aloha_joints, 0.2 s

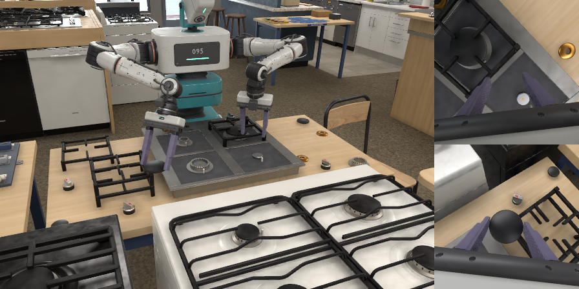R joints 104 36 -114 89 71 -77 -81, 608 -287 921, 38 -34 -86, -67 -74 0, 77. L joints 101 28 -104 91 104 -89 25, 458 136 914, -12 8 -99, 58 81 -1, 74. Torso joints 337. Base. Camera 1678 -459 1529, -84 30 -45, 33 94 2
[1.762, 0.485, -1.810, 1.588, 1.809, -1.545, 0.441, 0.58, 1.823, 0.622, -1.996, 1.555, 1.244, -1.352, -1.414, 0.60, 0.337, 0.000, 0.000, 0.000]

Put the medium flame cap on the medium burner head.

[1.757, 0.549, -1.837, 1.518, 1.748, -1.589, 0.053, 0.58, 1.816, 0.513, -1.968, 1.611, 1.260, -1.422, -1.270, 0.52, 0.339, 0.000, 0.000, 0.000]
